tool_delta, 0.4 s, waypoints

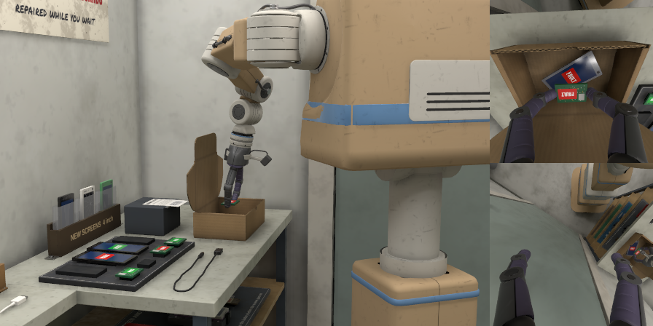R 463 -77 1516, 0 100 0, -96 0 -28, 126, tips 0 -74 146, 0 74 147. L -37 318 1547, -17 98 4, -25 0 -97, 45, tips 0 31 146, 0 -30 146. Base. Camera 398, 0 14 99, 100 0 0

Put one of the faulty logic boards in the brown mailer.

R500500500 L507500545500500500485t500489497i500516496 B500500500
